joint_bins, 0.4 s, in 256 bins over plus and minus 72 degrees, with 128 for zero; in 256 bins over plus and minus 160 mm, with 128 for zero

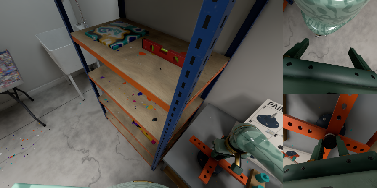R joints -10 47 -13 121 77 -112 75, 274 -340 895, -1 -1 -100, 15 99 -1, 33. L joints 14 16 -130 29 -129 -9 -28, 43 249 544, -9 -24 -97, -95 32 1, 110. Torso joints 457. Base. Camera 110 3 1491, 66 3 -75, 5 -100 0

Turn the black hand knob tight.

128 128 128 128 129 128 129 121 128 128 128 128 128 128 128 255 128 128 128 128
